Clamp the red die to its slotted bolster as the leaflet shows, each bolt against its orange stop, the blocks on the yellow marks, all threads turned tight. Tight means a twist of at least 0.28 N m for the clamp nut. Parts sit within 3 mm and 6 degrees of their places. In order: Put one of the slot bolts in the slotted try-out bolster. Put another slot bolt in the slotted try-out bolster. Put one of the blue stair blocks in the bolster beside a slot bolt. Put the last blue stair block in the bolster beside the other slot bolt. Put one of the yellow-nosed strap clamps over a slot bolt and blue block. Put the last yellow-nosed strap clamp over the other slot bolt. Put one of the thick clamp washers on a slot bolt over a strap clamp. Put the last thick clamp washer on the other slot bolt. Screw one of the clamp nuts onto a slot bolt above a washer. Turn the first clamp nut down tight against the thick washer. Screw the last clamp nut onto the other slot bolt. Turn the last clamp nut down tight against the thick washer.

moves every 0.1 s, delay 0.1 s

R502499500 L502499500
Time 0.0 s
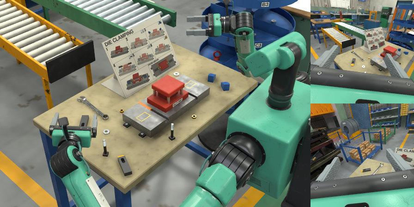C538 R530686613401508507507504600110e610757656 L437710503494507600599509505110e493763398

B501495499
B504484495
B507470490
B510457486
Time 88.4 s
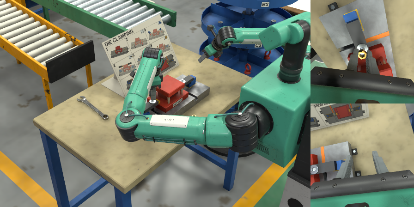C538 R559775695458582539569500572048e672743694 L496781622500600500469500595018e479745532

L501500499
hold
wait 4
L501501499
L501503499e499495500
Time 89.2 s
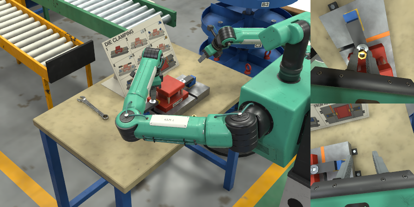C538 R559775695458582539569500572048e672743694 L496782622500600500469500595018e479745532

L501505499e498491499
L500505499e499494500
L500505499
L500506498
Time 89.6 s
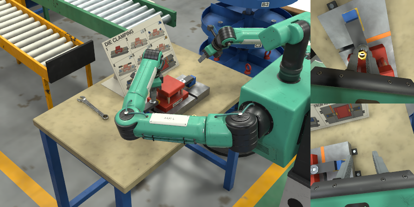C538 R559775695458582539569501572048e672743694 L496784622500600500469500595018e478742532

L500507498
L500509499500504499500
L500509499500522499500
L500509498499543499500
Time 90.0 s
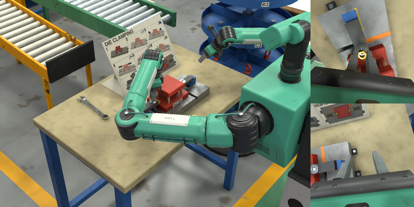C538 R559775694458582539569501572048e672743694 L496784622500600501482499598018e478742532

L500508498499552500500
L500508499500554500500
L500509499500554499500
L500509498499555499500
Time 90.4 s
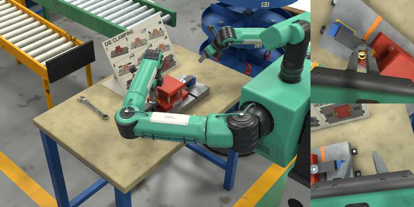C538 R559775695458582539569501572048e672743694 L496784622500600500549500587018e478740532

L500509498499555500500
L500509499500554500500
L500509499500555499500
L500509498499555499500
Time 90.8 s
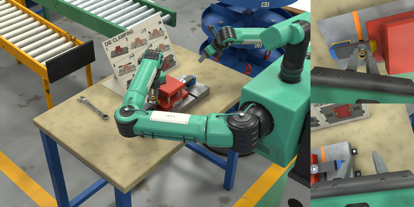C538 R559775694458582539569500572048e672743694 L496784622500600500599500514018e478738531

L500509498499555500500
L500509498499554500500
L500508498499554499500
L500509498499554499500
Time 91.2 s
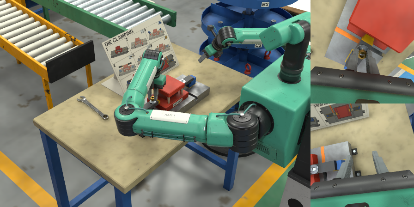C538 R559775695458582539569500572048e672743694 L496786622500600499578499437018e477737531

L501502498500553500500
L501502498501554500500
L500502499500554500500
L500502499500554499500
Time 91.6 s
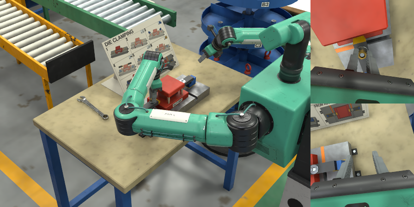C538 R559775695458582539569500572048e672743694 L496786622499600499508499400018e477736531

L500502499500554499500
L500502499500554500500
L501502499500554500500
L501502499500553500500
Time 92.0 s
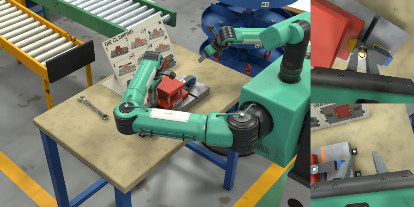C538 R559775695458582539569500572048e672743694 L496786622500600499441499420018e477735531

L500502499500547500500
L500502499500538499500
L500502499500523500500
hold
